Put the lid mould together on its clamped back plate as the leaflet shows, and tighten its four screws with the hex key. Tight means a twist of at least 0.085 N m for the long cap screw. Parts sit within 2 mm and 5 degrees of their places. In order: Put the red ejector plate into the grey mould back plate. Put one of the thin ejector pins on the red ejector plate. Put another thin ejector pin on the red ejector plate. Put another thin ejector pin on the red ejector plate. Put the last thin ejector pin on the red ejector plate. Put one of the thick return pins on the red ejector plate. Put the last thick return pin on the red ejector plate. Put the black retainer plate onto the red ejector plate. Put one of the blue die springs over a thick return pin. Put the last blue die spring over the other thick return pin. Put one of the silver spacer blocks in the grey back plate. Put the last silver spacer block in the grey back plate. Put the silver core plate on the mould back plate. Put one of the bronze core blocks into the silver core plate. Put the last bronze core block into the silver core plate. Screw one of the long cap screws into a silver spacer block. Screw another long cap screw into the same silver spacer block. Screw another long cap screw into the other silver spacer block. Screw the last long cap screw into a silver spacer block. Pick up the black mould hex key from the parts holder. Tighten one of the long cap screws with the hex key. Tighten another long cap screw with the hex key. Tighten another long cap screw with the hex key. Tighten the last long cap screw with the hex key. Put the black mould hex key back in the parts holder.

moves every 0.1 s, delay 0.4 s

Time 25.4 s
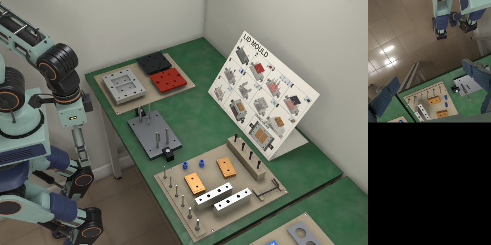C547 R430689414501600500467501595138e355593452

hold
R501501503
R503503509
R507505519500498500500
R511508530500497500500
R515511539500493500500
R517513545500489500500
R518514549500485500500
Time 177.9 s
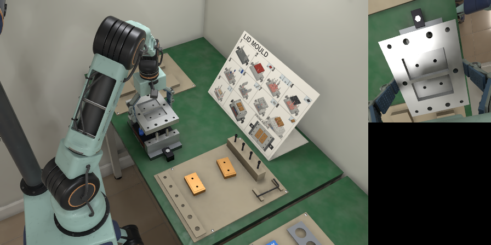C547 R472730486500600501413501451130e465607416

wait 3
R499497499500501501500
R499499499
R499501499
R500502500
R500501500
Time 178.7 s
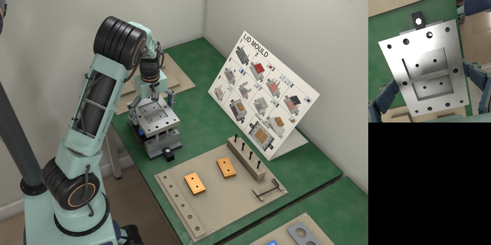C547 R472732485500600501413501451130e465607416

R500501500
R499502499
R500502499
R500502500
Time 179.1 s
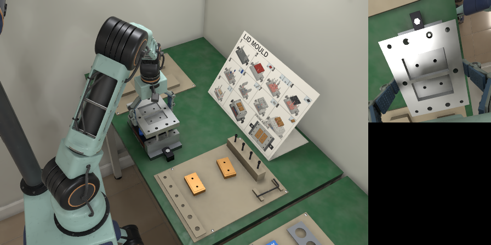C547 R472733485499600501413500452130e466608417

R500502500
R500502500
R500502500
R500502500
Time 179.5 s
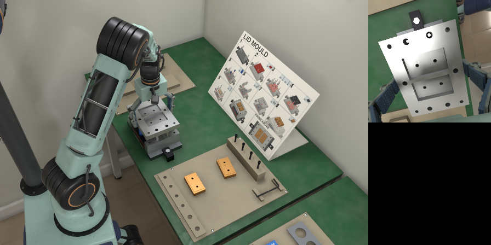C547 R472735485499600501413500451130e466609418

R500502500
R500502499
R500502499
R500502500
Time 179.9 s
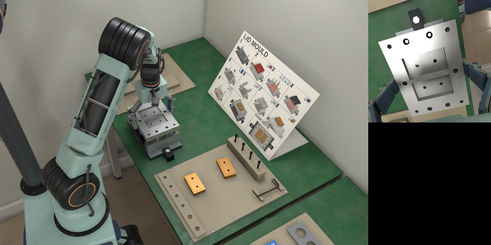C547 R472737485499600501413500451130e467610419

R500501500
R500501500
R500502500
R500502499
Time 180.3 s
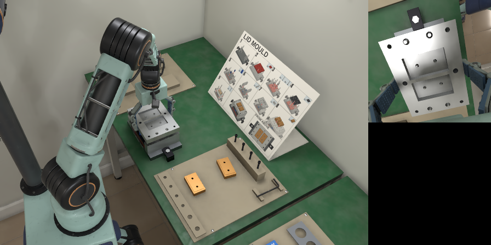C547 R472740485499600501413500451130e468610420

R500502499
R500502499
R500503500
R500505500
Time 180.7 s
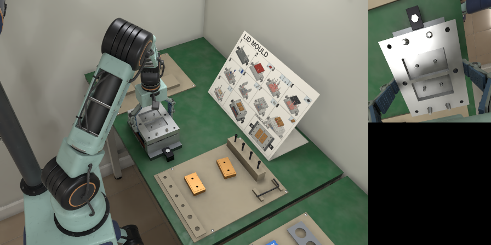C547 R472742485499600501413500451130e468611421

hold
R500498501500500500500
R500498500
hold
